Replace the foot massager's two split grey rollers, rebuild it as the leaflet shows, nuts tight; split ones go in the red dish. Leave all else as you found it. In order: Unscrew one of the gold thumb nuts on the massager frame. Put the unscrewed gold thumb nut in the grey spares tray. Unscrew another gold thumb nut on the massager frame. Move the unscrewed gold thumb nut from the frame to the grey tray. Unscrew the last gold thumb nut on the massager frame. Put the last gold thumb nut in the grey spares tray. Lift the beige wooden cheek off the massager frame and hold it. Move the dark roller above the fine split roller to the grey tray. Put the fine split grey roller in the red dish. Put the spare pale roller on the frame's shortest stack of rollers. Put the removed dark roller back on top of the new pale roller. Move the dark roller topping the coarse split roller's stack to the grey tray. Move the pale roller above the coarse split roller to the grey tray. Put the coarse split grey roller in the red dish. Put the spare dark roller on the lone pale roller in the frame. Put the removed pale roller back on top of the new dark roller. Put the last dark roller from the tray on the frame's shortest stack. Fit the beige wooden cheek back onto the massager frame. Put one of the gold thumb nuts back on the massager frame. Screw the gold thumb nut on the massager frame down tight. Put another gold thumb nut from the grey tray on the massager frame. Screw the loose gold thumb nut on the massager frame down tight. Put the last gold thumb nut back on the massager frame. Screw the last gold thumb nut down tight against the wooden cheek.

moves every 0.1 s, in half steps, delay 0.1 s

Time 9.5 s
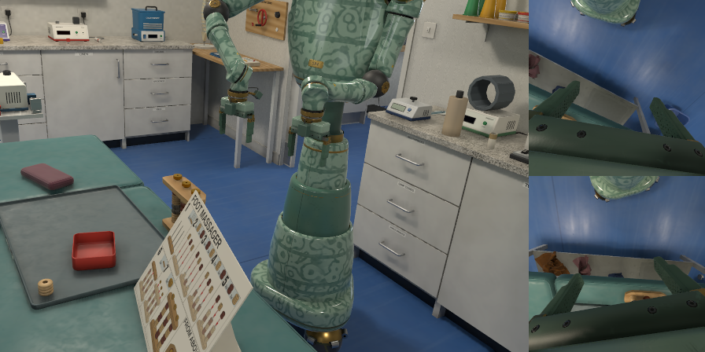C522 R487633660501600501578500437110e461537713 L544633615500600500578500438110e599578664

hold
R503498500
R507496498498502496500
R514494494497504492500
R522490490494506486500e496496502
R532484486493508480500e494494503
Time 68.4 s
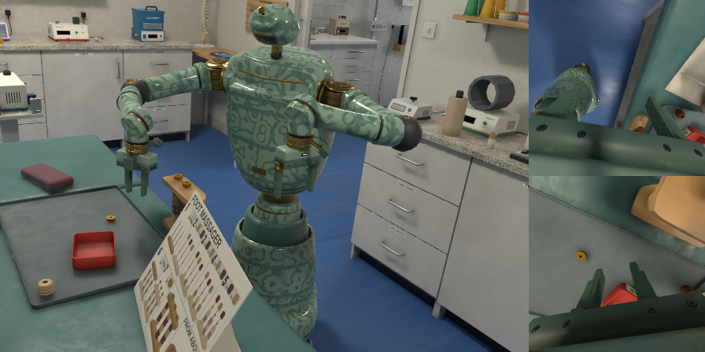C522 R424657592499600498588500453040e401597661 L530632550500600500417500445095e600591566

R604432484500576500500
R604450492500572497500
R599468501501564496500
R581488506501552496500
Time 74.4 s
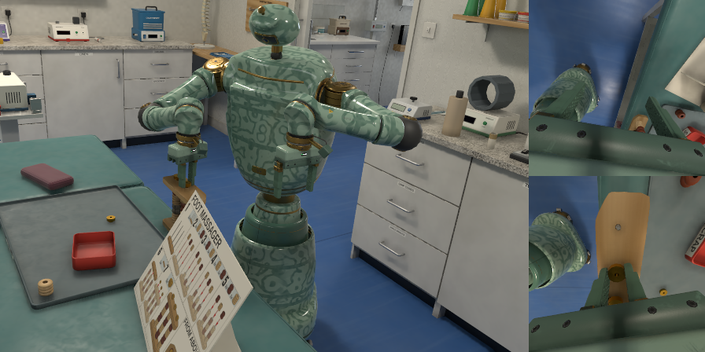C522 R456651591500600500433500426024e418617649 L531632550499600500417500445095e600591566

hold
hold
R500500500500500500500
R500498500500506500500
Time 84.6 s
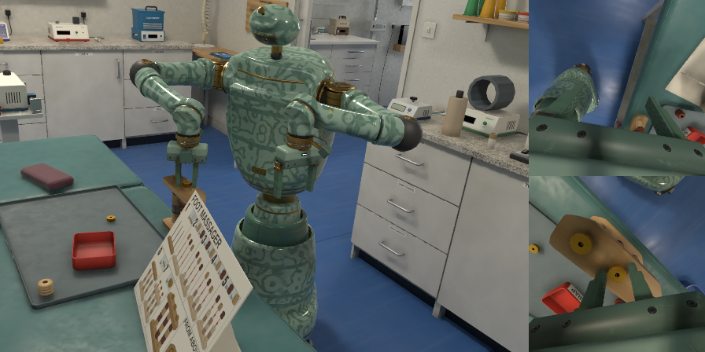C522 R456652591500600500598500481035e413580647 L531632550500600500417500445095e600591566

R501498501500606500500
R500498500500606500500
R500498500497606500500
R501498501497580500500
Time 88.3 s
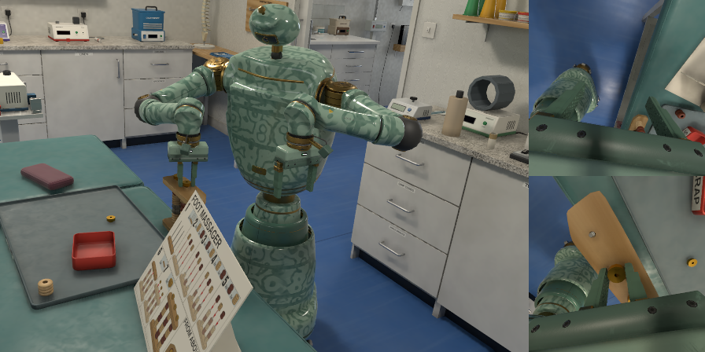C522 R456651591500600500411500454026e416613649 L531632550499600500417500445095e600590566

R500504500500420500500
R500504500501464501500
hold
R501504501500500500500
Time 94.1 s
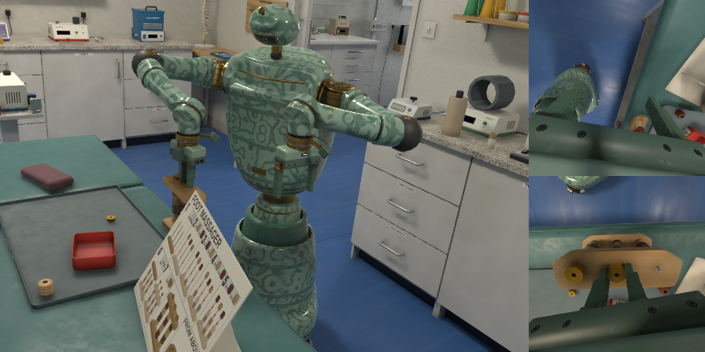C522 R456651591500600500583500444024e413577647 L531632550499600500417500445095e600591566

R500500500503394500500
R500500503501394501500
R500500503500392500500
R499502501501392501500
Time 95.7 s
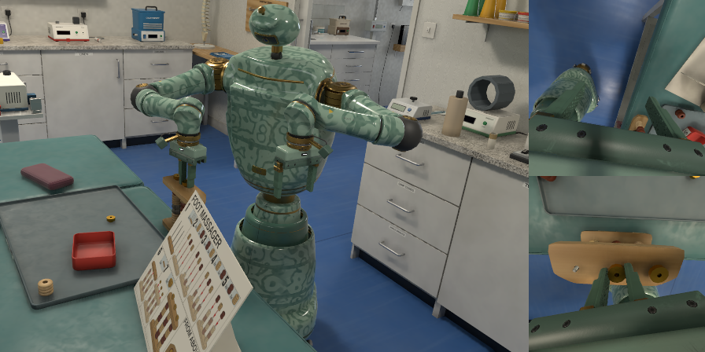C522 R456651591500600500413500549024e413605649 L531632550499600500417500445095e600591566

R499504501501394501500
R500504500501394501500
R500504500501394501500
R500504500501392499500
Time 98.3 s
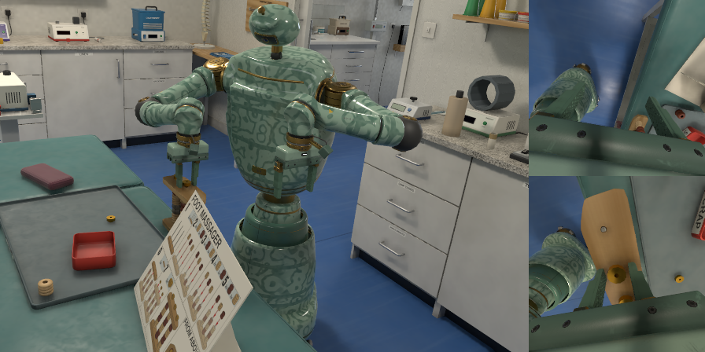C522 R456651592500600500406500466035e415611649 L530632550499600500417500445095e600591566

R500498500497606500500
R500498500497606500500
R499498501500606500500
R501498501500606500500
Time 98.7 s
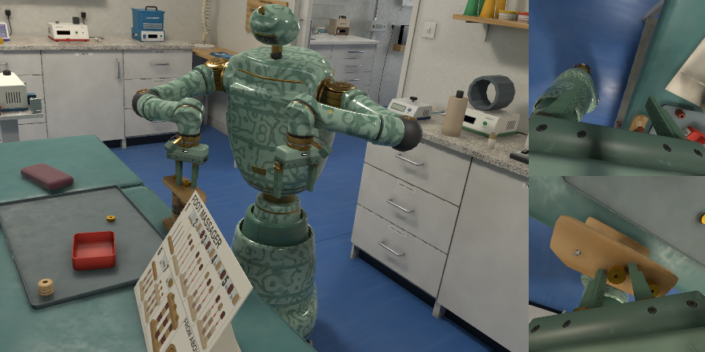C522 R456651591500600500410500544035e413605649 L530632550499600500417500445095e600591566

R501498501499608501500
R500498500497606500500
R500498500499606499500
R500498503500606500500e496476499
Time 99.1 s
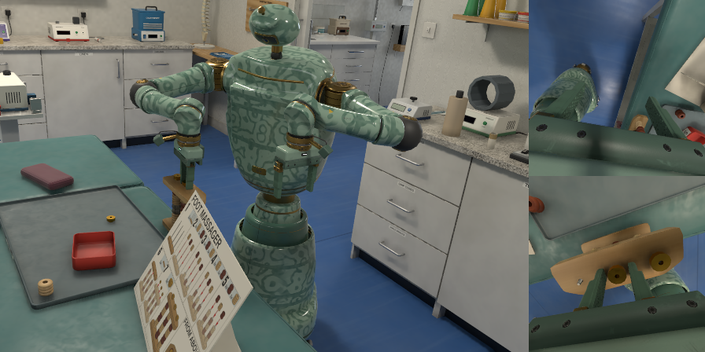C522 R456651591500600500470500595035e411597648 L530632550500600500417500445095e600591566

R499496501500608500500
R500498500499606499500
R501498501497606500500
R501498501500606500500
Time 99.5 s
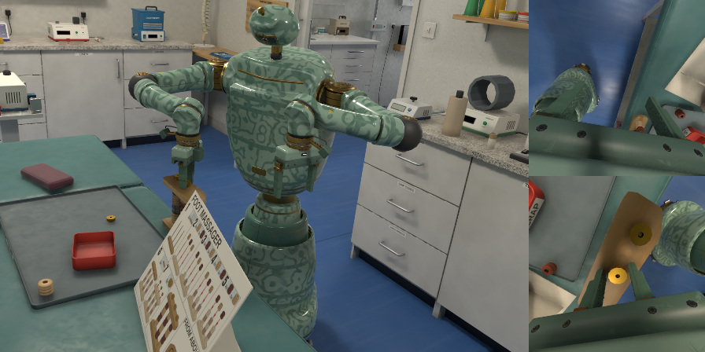C522 R456651592500600500548500588035e411591648 L530632550499600500417500445095e600591566

R501498501500606500500
R500498500500606500500
R500498500499606499500
R501498501499606499500
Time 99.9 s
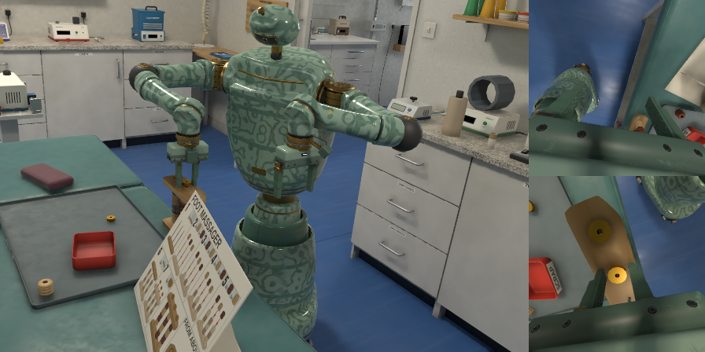C522 R456651591500600500596500527035e412584648 L531632550500600500417500445095e600591566

R501498501500608500500
R500496500499606501500
R500496500497606500500
R501498501499606499500
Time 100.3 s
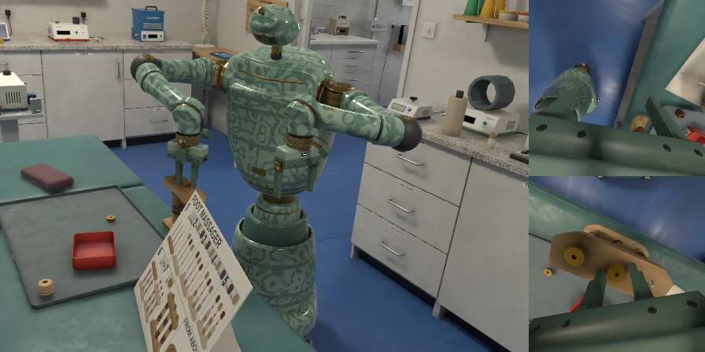C522 R456651591500600500586500449035e413577647 L531632550499600500417500445095e600591566

R501498501499606499500
R500498500500604500500
R501498501500570500500
R499498501500528500500
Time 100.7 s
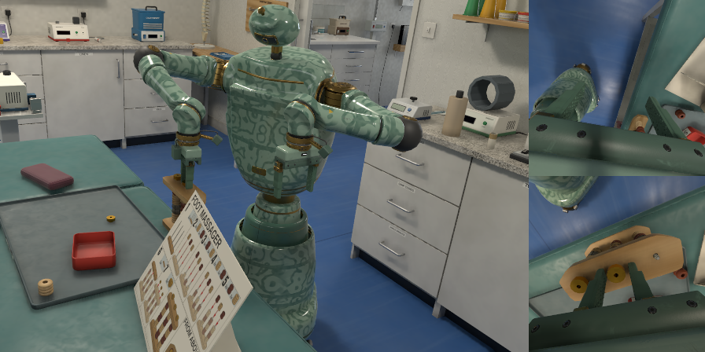C522 R456651591500600500533500405035e416570646 L531632550499600500417500445095e600591566

hold
R499500501500500500486
R501500501
hold
hold
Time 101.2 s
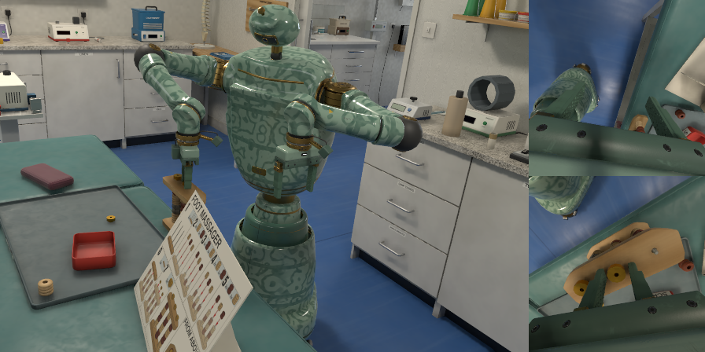C522 R456651591500600500530500405035e416570646 L531632550499600500417500445095e600591566

hold
hold
R500498500500496500500
R500498500500462500494
R500498500500420500500
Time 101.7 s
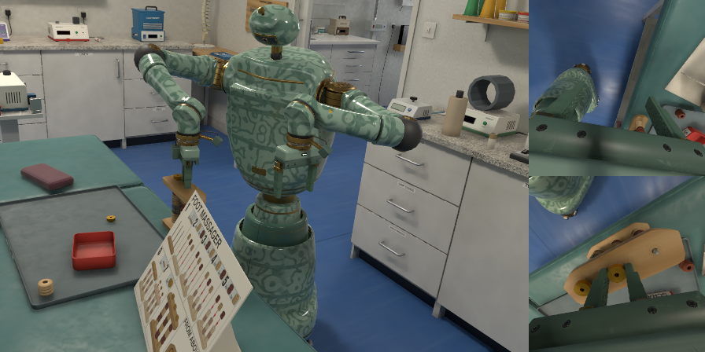C522 R456651592500600500535500406026e416571646 L530632550499600500417500445095e600591566

R500498500500396500500
R500500500500390500500
R501500501500390500500
R500500500501392501500
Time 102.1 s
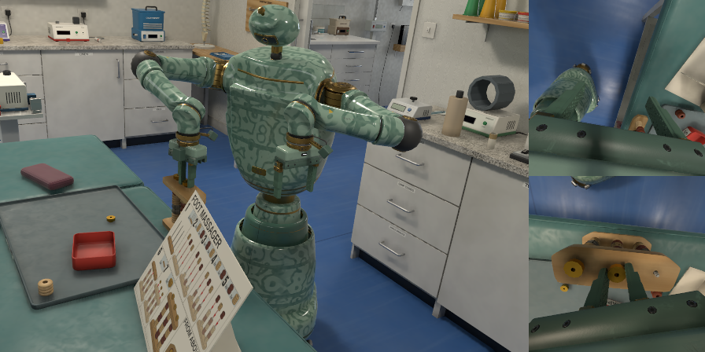C522 R456651592500600500590500457026e413579647 L531632550499600500417499445095e600591566

R500500500501392501500
R500500500500390500500
R499500501500390500500
R499500501501390501500
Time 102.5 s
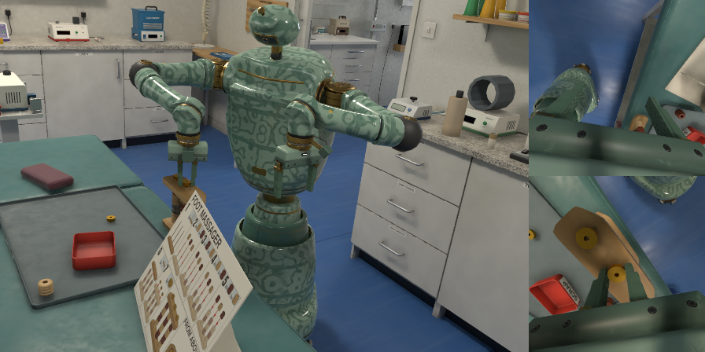C522 R456651591500600500593500537026e411586648 L531632550499600500417499445095e600591566

R499500501501390501500
R499502501501390501500
R500502503501390501500
R500502503501392501500
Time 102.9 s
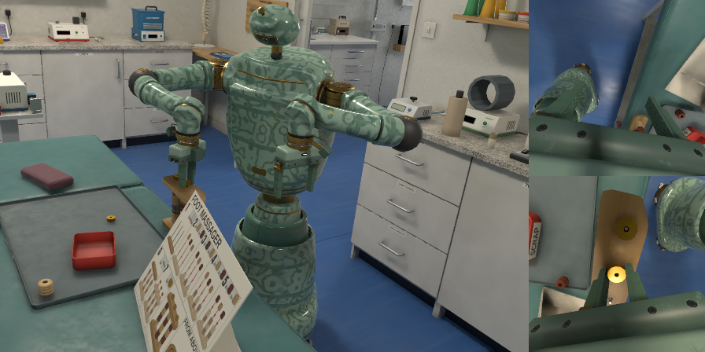C522 R456651591500600500535500594026e411593648 L531632550499600500417499445095e600591566

R499502501503390500500e503538503
R499502501503390500500
R501502501500390500500
R501502501500390500500
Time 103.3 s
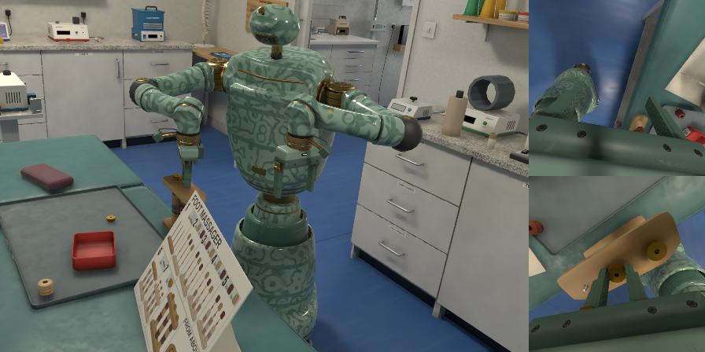C522 R456650591500600500456500590026e412600649 L531632550499600500417500445095e600591566

R499502501501390501500
R499502501501392501500
R500502500501392501500e513538501
R500502500501390501500
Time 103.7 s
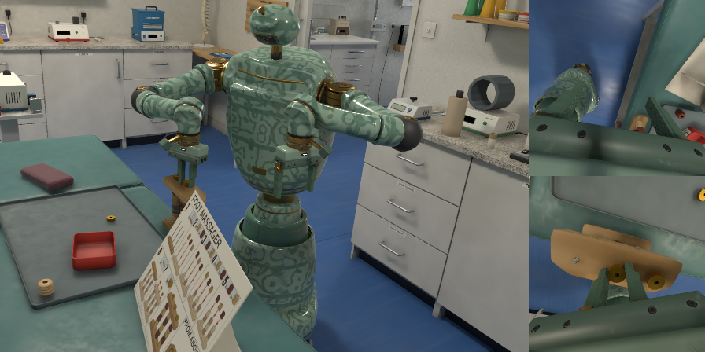C522 R456650592500600500404500528026e413607649 L531632550499600500417500445095e600590566

R500502500503390500500
R501504501501390499500
R501504501500390500500
R501504501500392500500e516536501
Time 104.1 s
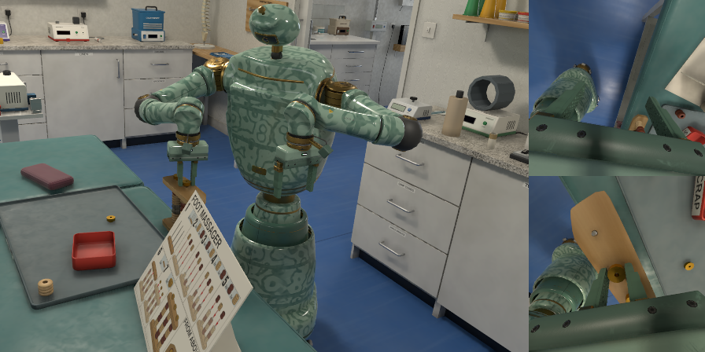C522 R456650591500600500414500449026e416613649 L531632550499600500417499445095e600590566

R501500501503426500500
R501496501501470501500
R501494501
hold
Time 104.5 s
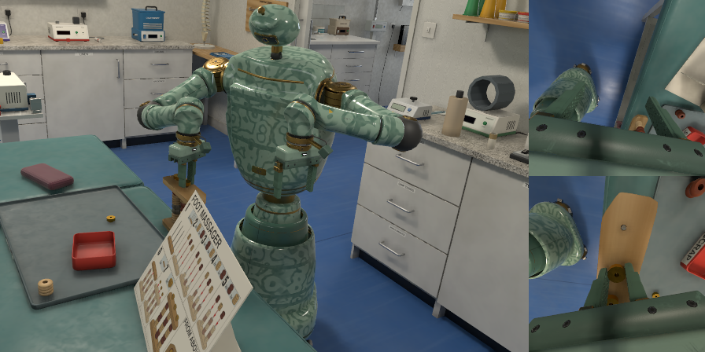C522 R456650591499600500444500417026e417616649 L530632550500600500417500445095e600591566

hold
hold
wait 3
R497484500501504499500
R494470500501508499500
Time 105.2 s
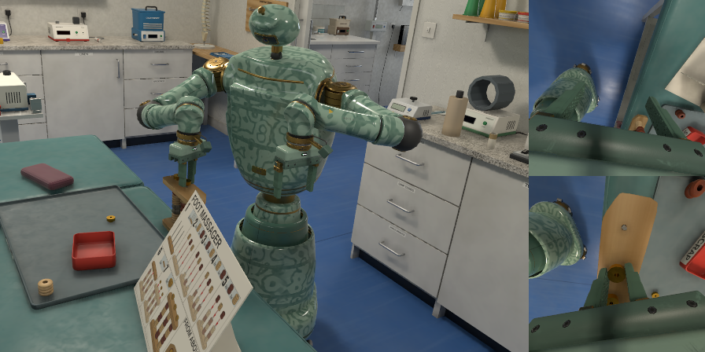C522 R456650592500600500443500417026e417614649 L530632550499600500417500445095e600591566

R483468498499524499500
R472476499499542499500
R456484498500562500500
R443492497500580500500e475480518
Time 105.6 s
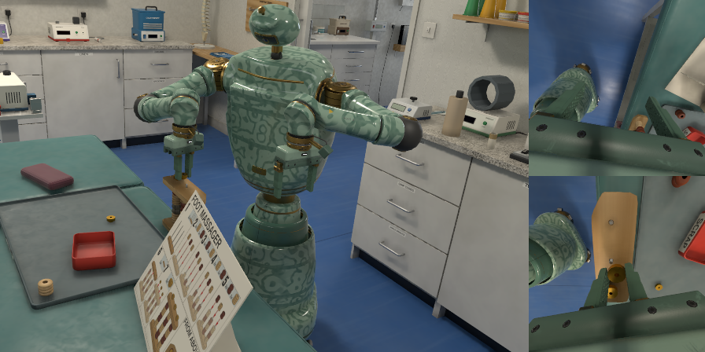C522 R451644591501600500425500433026e412607650 L531632550499600500417500445095e600591566

R436504496497594500500
R433516499497600500500
R431524502499600501500
R432528503499600501500
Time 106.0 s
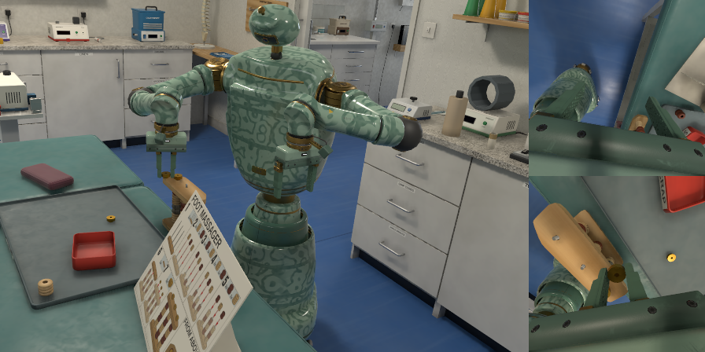C522 R437646590501600499400501498026e407605656 L530632550499600500417500445095e600591566

R434534505499602501500
R434538505499602501500
R435544506499600501500
R437546507499600501500
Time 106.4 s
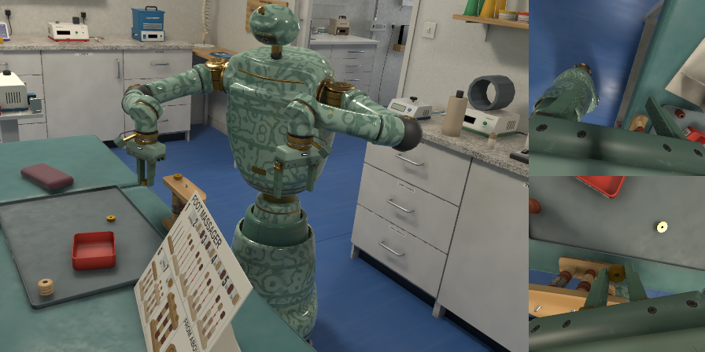C522 R423654590500600499427500568026e403606661 L530632550499600500417500445095e600591566

R437548510499602501500
R438548511499600501500
R440550510499600501500
R438550509499602501500
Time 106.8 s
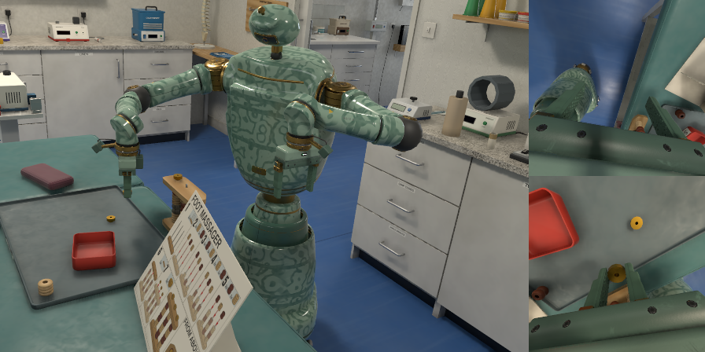C522 R409665592499600500494500600026e402608664 L530632550499600500417499445095e600591566

R438550509499602501500
R440548510499600501500
R440548510499600501500
R441546509499600501500
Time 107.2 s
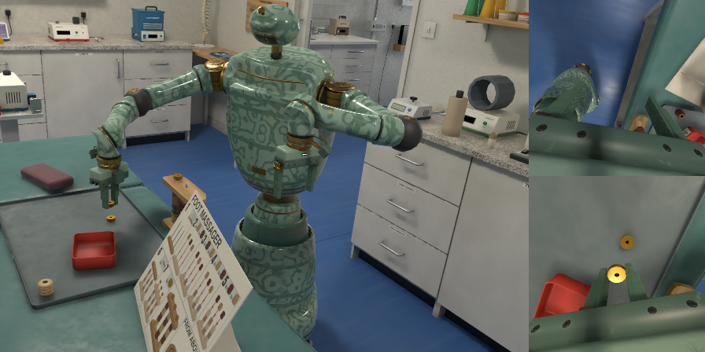C522 R395676593500600500566500575026e403612664 L530632550499600500417499445095e600591566

R445542507499596501500
R449538505499586501500
R463534505499562501500
R479530502499540501500
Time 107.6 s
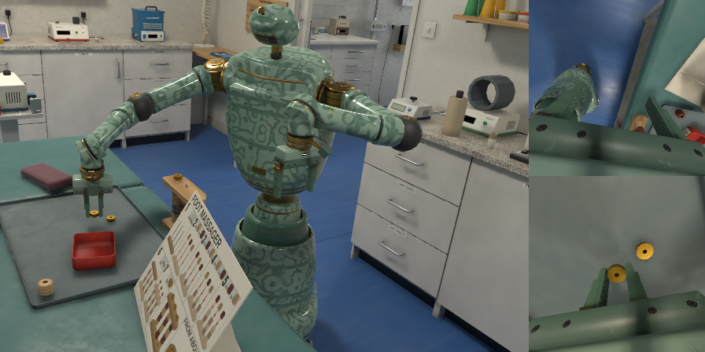C522 R383686594500600501598500518026e406614661 L530632550500600500417500445095e600591566

R490524502499520501500
R497518500500506500514
R500510500
hold
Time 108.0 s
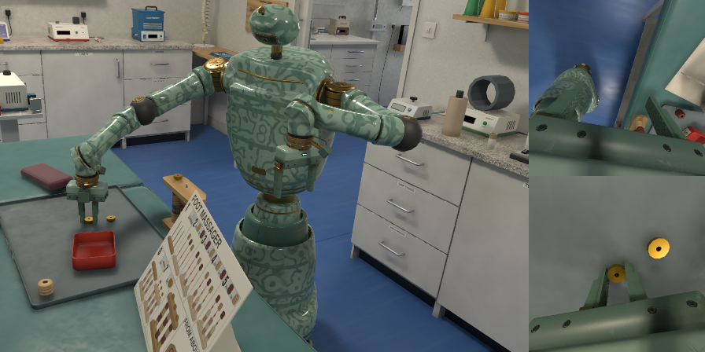C522 R381691595500600501600500504039e409616658 L530632550500600500417500445095e600591566

hold
hold
hold
R501480501
R504460501500504500500
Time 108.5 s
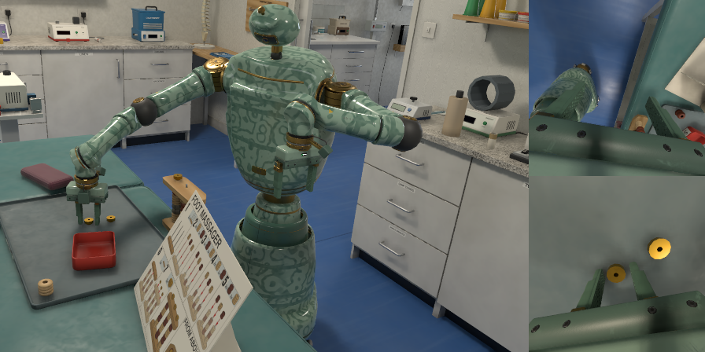C522 R381691595500600501600500505040e408616659 L530632550500600500417500445095e600591566

R518448501499516501500
R538444502499528501500
R560430506500542500500e468464536
R580416507499554499500
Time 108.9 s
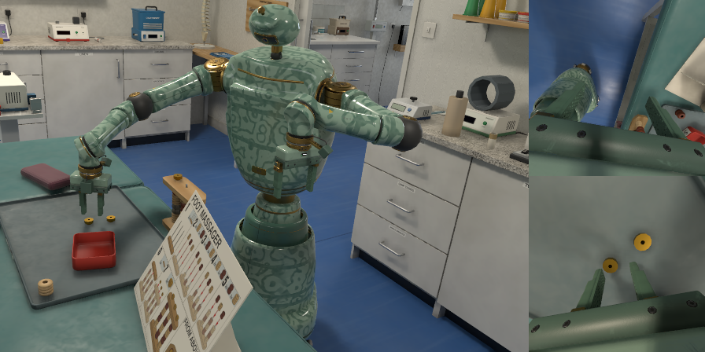C522 R387679595499600500599501489040e401610666 L530632550499600500417500445095e600591566

R592412508499558499500
R597418509500558500500
R601422508500558500500
R605424509499558499500
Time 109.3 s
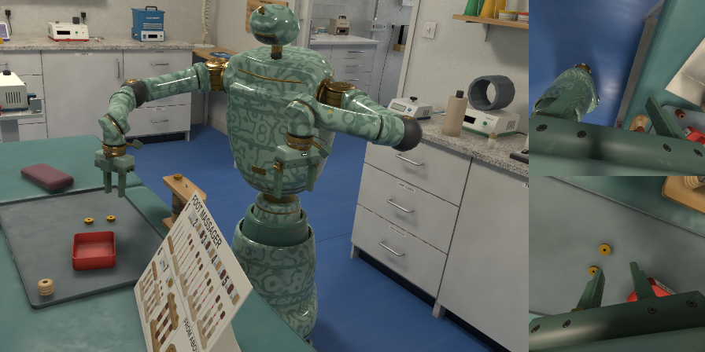C522 R407661597498600499586501449040e397600669 L530632550500600500417500445095e600591566

R611430512500558497500
R614438514500556497500
R615450516500556497500
R613464519501552499500
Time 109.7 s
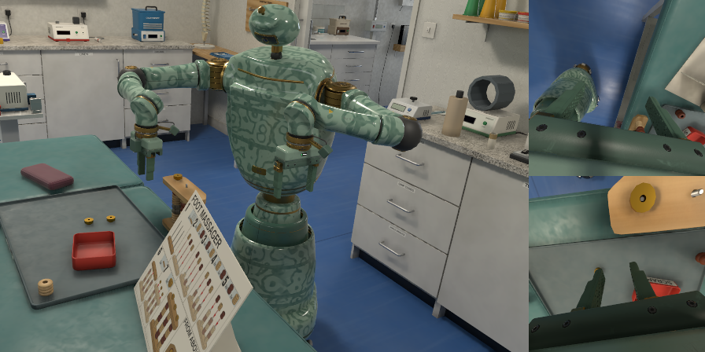C522 R430647600498600499557500418040e398588665 L530632550500600500417500445095e600591566

R590484520503540497500
R563498517501528496500
R534502510500516497500
R513500504
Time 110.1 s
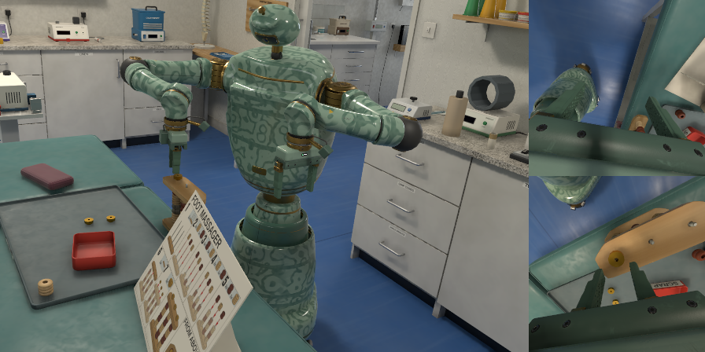C522 R447645605500600500533500406040e401583660 L531632550500600500417500445095e600591566

hold
hold
R501512499500498500495
R501526499
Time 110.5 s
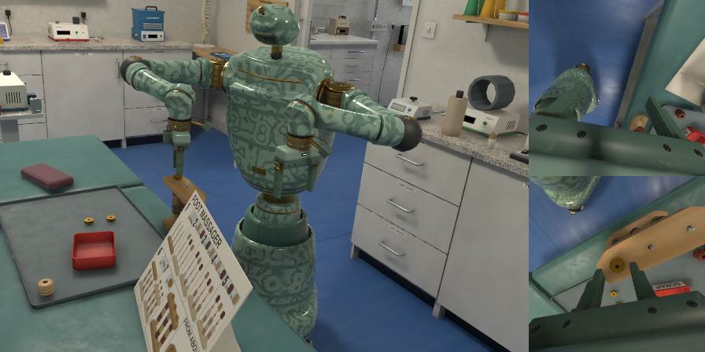C522 R448645605500600500532500405040e402584660 L530632550499600500417500445095e600591566

R501530501
R501526501
R501516501
hold
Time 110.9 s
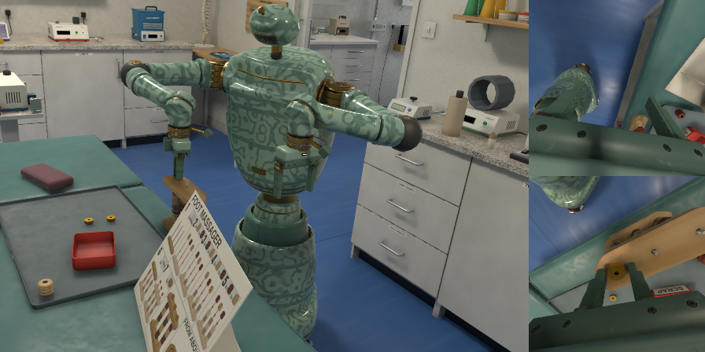C522 R448651604500600500533500406035e402587659 L530632550500600500417500445095e600591566

hold
R499498501500500500482
hold
hold
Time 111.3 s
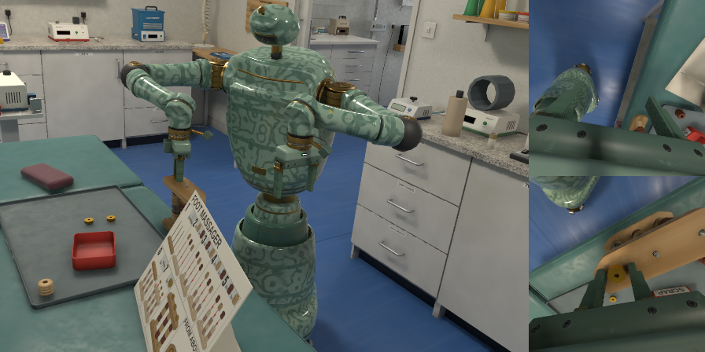C522 R448651605500600500533500406025e402587660 L530632550499600500417500445095e600591566

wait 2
R500500500
R500502500500498500500
R500502500500490500500
R500502500500480500500
R500502500500466500500
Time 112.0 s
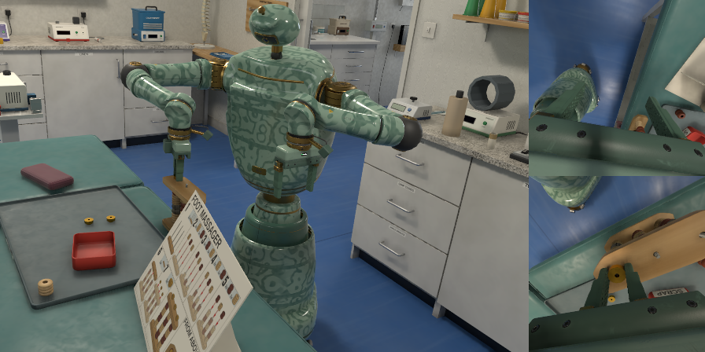C522 R448651605500600500540500408025e402588660 L531632550499600500417499445095e600591566

R500502500500450500500
R500502500501424499500
R500502500501402499500
R501502499500390500500e501536501
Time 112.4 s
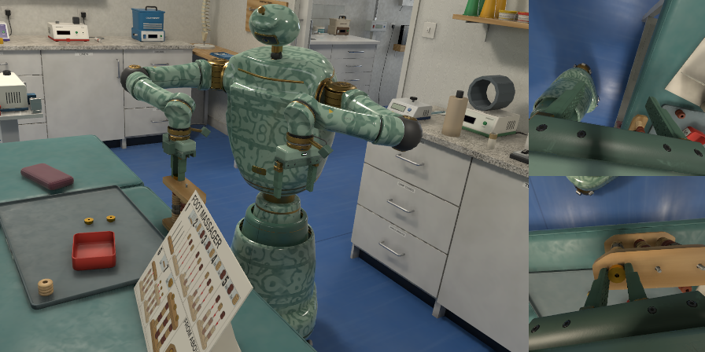C522 R448651605500600500581500441025e401591660 L531632550499600500417500445095e600591566

R501502499500388500490
R503502500500388500500
R503502500501390501500
R503502500503388500500e506536500
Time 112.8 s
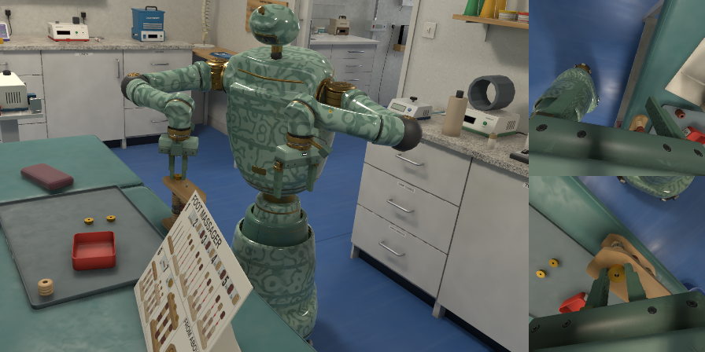C522 R448651605500600500598500520024e402598661 L530632550499600500417500445095e600591566

R503502500501388499500
R503502500501390499500
R503502500501390499500e507536501
R503502500501388499500
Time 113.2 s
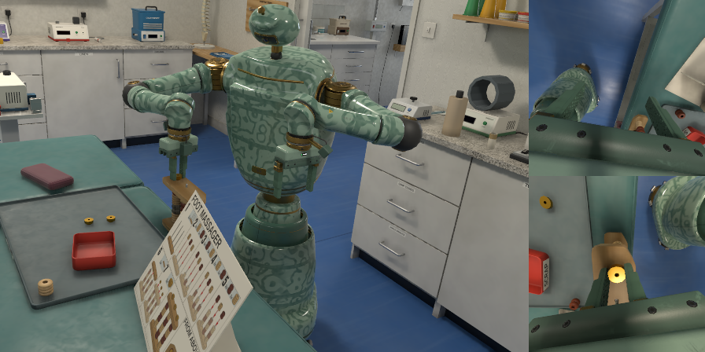C522 R448651604500600500552500585024e403605661 L530632550499600500417499445095e600591566

R503502500501388499500
R503502500501390499500e513536501
R503502500501390499500
R503502500501390499500
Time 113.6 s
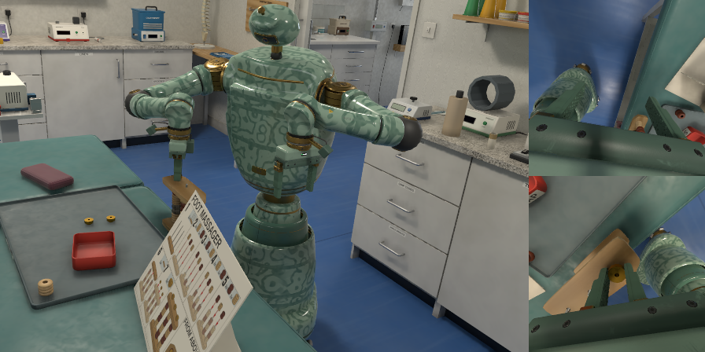C522 R448651604500600500473500596024e405612661 L530632550499600500417499445095e600590566

R503502500501388499500e517538499
R503502500501388501500
R504502501500388500500e508516500
R503502500501390499500e503504500
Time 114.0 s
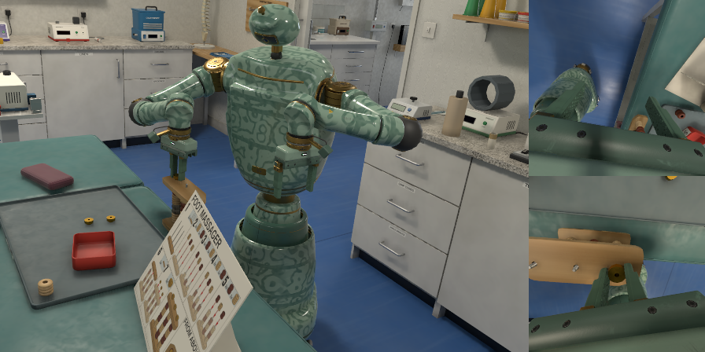C522 R448651604500600499411500545024e407617661 L530632550499600500417500445095e600590566

R501502501503390500500e500502500
R503502503501390499500e500502500
R501502501501388499500e497498500
R501502501501390499500e500498500
